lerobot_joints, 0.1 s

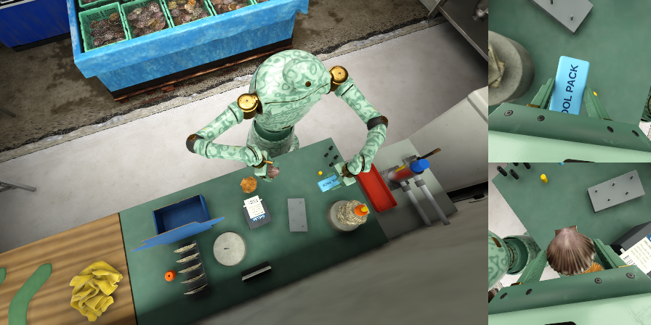R joints 103 74 -64 128 -102 99 -39, 449 -241 168, 18 41 -89, 91 -42 -1, 88. L joints 94 24 -67 87 -124 103 -57, 589 39 86, 3 -40 -91, -100 -9 1, 56. Torso joints 177. Base. Camera 746 -447 1225, -34 9 -94, 33 94 -3
{"right_j1.pos": 102.6, "right_j2.pos": 73.9, "right_j3.pos": -63.9, "right_j4.pos": 127.7, "right_j5.pos": -102.2, "right_j6.pos": 98.7, "right_j7.pos": -39.4, "right_grip.pos": 80, "left_j1.pos": 94.3, "left_j2.pos": 24.3, "left_j3.pos": -67.3, "left_j4.pos": 86.8, "left_j5.pos": -123.9, "left_j6.pos": 102.8, "left_j7.pos": -57.4, "left_grip.pos": 51, "t1.pos": 176.8, "forward.pos": 0.0, "left.pos": 0.0, "turn_left.pos": 0.0}

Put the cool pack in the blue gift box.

{"right_j1.pos": 102.7, "right_j2.pos": 73.9, "right_j3.pos": -63.8, "right_j4.pos": 127.7, "right_j5.pos": -102.2, "right_j6.pos": 98.7, "right_j7.pos": -39.4, "right_grip.pos": 75, "left_j1.pos": 94.5, "left_j2.pos": 24.5, "left_j3.pos": -66.4, "left_j4.pos": 91.5, "left_j5.pos": -127.4, "left_j6.pos": 103.6, "left_j7.pos": -44.8, "left_grip.pos": 45, "t1.pos": 176.9, "forward.pos": 0.1, "left.pos": -0.1, "turn_left.pos": 0.0}
